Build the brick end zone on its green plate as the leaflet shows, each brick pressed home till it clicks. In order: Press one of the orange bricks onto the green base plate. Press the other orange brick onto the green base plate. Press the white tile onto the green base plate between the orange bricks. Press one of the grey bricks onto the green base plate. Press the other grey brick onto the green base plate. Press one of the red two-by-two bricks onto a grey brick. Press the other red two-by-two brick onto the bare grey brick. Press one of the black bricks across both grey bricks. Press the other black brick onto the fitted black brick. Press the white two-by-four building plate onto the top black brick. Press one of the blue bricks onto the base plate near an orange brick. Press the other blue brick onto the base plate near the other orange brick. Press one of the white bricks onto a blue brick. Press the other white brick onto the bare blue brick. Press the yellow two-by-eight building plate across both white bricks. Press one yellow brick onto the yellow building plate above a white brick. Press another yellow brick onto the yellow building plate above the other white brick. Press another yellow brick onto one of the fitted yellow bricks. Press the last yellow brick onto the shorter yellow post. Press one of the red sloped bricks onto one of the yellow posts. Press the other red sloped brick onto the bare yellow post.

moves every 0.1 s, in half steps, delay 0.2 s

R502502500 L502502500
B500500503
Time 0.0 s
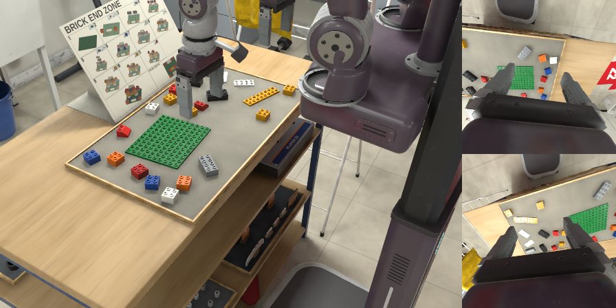C538 R532637546500600501442500418094e570523537 L487643473499600500442500418094e517524462

B499502513
B498503525
B497505537
B497506548
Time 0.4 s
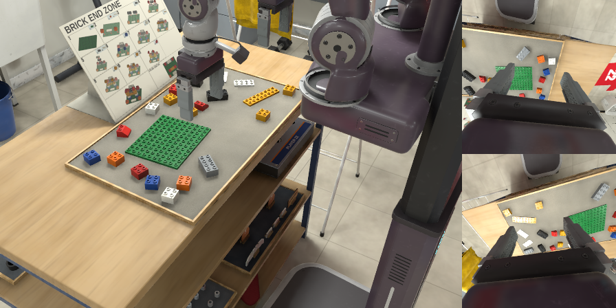C538 R530637545500600500445500417094e569523536 L487643470499600500444500417094e518524461

B496507557
B495508564
B495509570
B494509574
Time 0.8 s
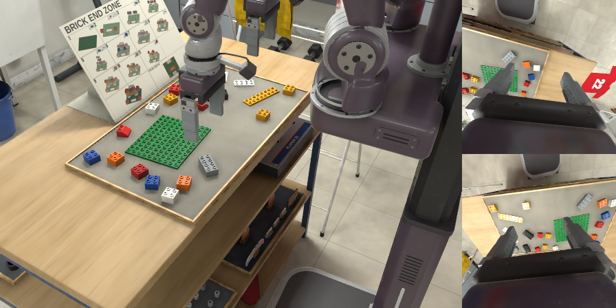C538 R521637531500600500458500409094e561523530 L490643451499600500458500409094e521524448

B494510575
B494510574
B495509571
B495508566
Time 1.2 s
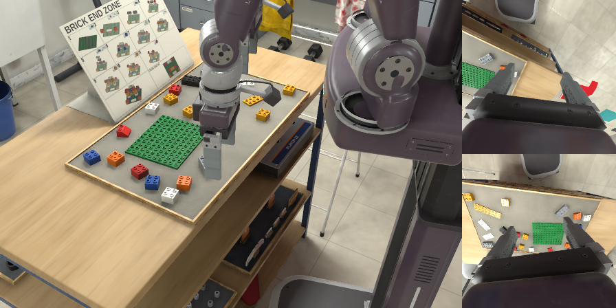C538 R511637509500600500480500402094e551523517 L499643424499600500479500402094e530524429

B496507559
B496506550
B497505539
B498504528
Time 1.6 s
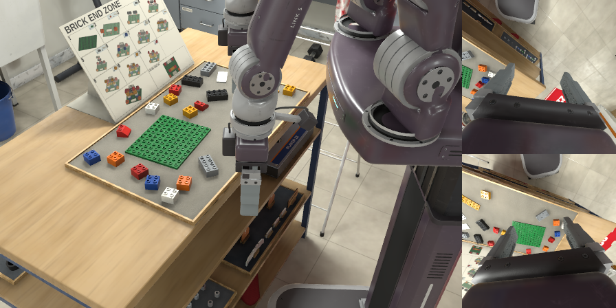C538 R507637489500600500499500400094e544523504 L512643403499600500499500400094e542524413

B499502516
B500500508
L500500502 B502500513
B504500527
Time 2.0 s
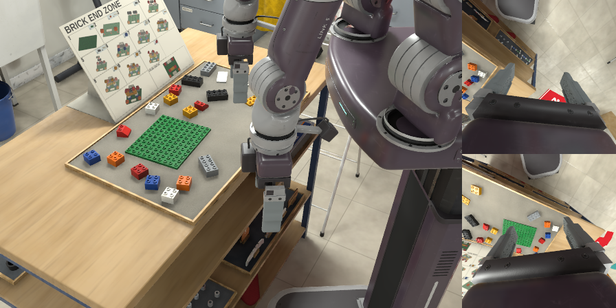C538 R507637481499600500506501400094e542523498 L518643396499600500506500400094e548524407

B506500542
B508501554
B509501562
B510501567
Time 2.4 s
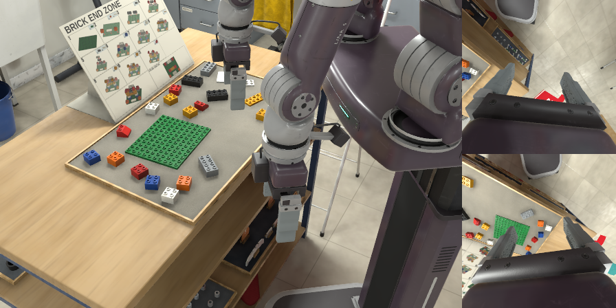C538 R504637473499600500516500401094e538523494 L523642389499600500516500401094e551524404

B510501569
B510501567
B509500560
B507500550
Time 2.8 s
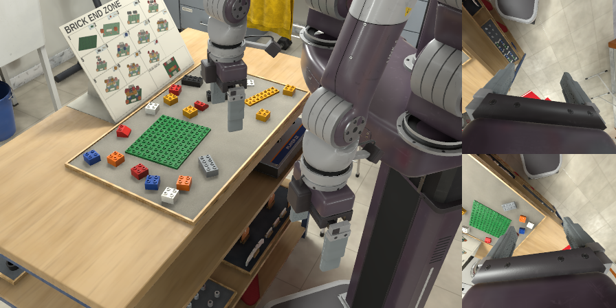C538 R500637454499600500536500407094e530523481 L536643375499600500536500407094e561524396

B505500538
R502500502 B503500523
hold
hold
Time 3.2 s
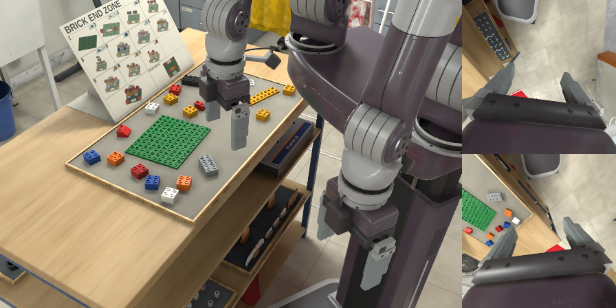C538 R500637440499600500549500413094e525523471 L547643368499600500548500412094e569524391

R491500515500492500460 B500500500
R480506531500482500460
R469540546500470500460
R460574557500460500486
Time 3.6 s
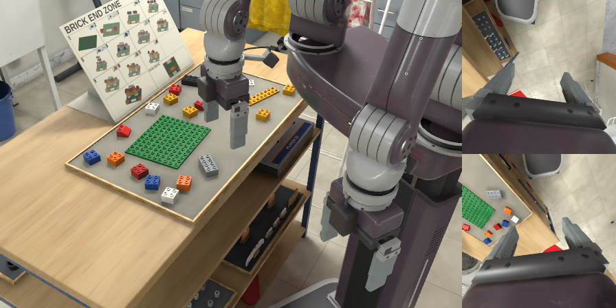C538 R499637442499600500553500415073e525523471 L547643368499600500549500413094e570524391

R457590563500452500500
R460594561500448500500
R462596559500448502500
R464598558500450504500
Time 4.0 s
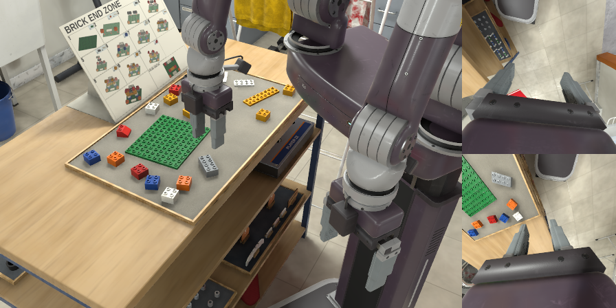C538 R490653454501600500577499436044e513530470 L547643368499600500549500413094e570524391

R464598556500454502500
R466598554500458502500
R468592550500466504500
R475582542500474502500
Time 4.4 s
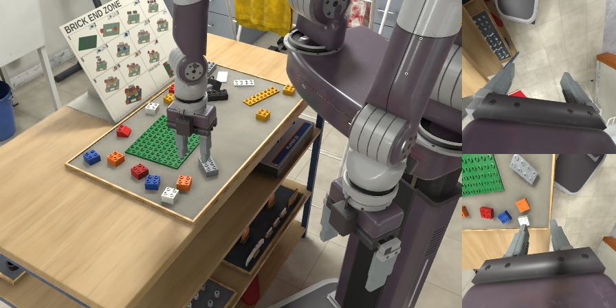C538 R481674465501600500595499468044e495547471 L547643368499600499549500413094e570524391

R484566529500484502500e477562520 Le498500500
R491548515498492502500e495548516 Le496500500
R497524508e500524506
R500508502e500508502
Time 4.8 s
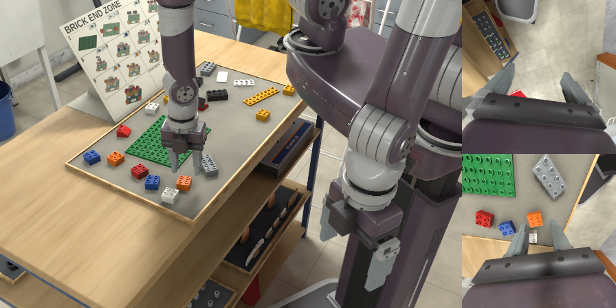C538 R476690473501600500599499485044e485564476 L547643368499600499549500413094e570524391

Re504502502
R500502500500500500500
hold
hold
R496506502
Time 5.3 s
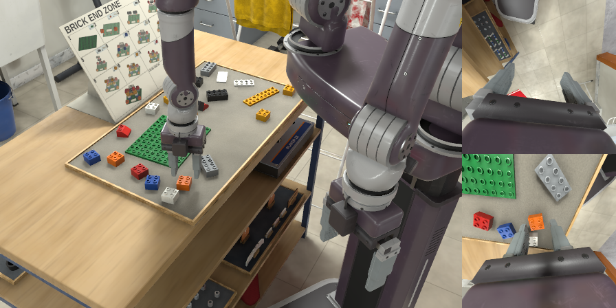C538 R476692474500600500599500485044e485567476 L547643368500600499549500413094e570524391

R492512501
R496520502e502520502 Le498500500
R500526502
R502528500
R500526500500500500497
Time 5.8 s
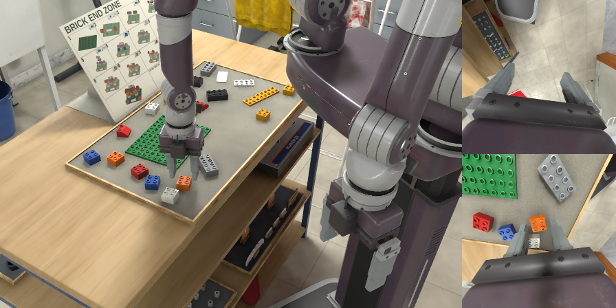C538 R474694474500600500599500485044e484569477 L547643368499600499549500413094e570524391

R502518500
R500510500500500502497
hold
R502502502500500500497
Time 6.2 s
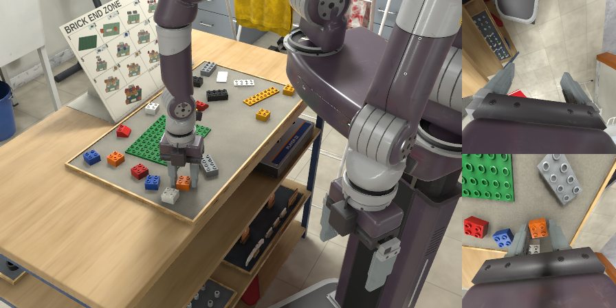C538 R474699474501600500599499485041e483574477 L547643368499600499549500413094e570524391

hold
R502500500500500500497
hold
R500502500500500500497
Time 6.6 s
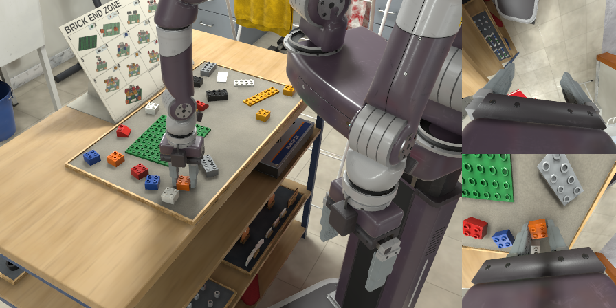C538 R474700474500600500599500485035e483575477 L547643368499600499549500413094e569524391

hold
hold
R497478512500504500490
R492458528500510500490
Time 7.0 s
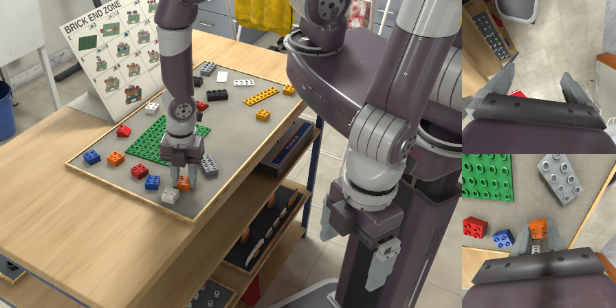C538 R474700474500600500599500485031e483575477 L547643368499600499549500413094e569524391

R482462559500522500490
R472478586500534500500
R472496584500532500500
R477510565500524500500
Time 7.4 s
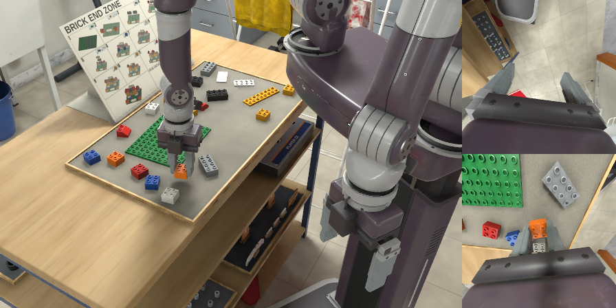C538 R472693480500600500597500477030e483568483 L547643367499600500549500413094e569524391

R487516537502514500500
R495518518502506500500
R500512506
hold
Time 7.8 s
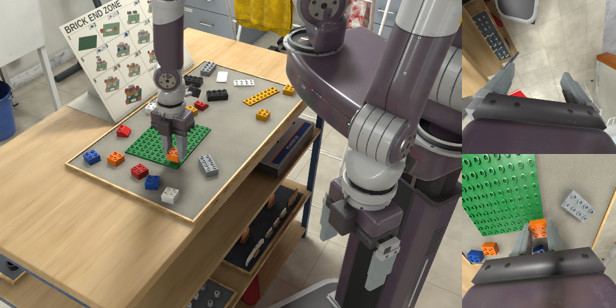C538 R467694495500600500591500459030e481569495 L547642368499600499549500413094e570524391

hold
hold
hold
hold
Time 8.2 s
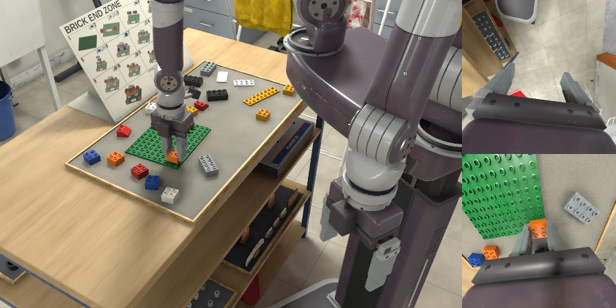C538 R467695495500600501591500459030e480571495 L547643368500600499549500413094e569524391

R502504500
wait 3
R500504500500502500500
R498508500
R498510498
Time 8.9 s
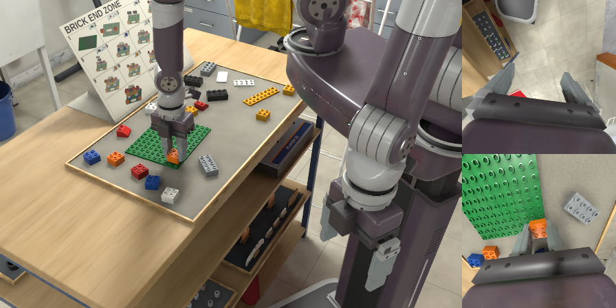C538 R467696495500600501591500459030e480571495 L547643368500600499549500413094e569524391

R498510496
R500512496
R502516498
R502522500
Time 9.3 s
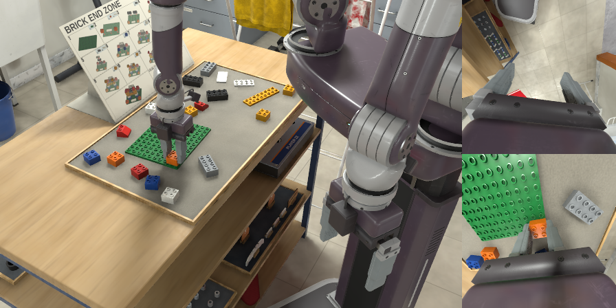C538 R467697495500600501591500458030e480573495 L547643368499600499549500413094e569524391

R502526500
R502518502
hold
R502510502
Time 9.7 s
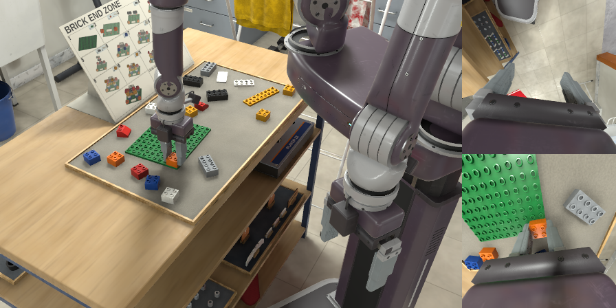C538 R467698494500600500591500458030e479574495 L547643368499600500549500413094e569524391

R502504502
R502502502
hold
hold
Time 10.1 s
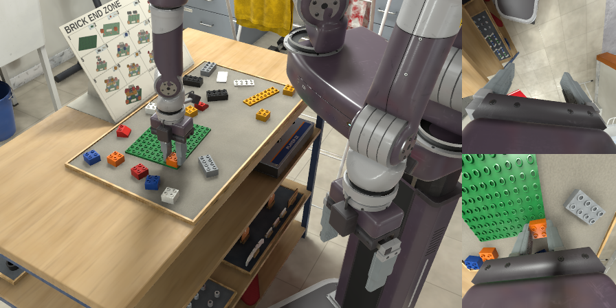C538 R467698494500600500591500458030e479574495 L547643368500600500549500413094e569524391

R502502500500500500516
hold
hold
hold
